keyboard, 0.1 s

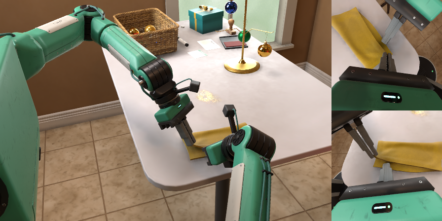R 82 594 688, -38 63 68, 88 1 48, 0. L 30 573 712, 40 88 -27, -55 0 -84, 3. Camera 1373, -4 55 83, 100 7 0

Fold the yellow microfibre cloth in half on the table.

L> z3
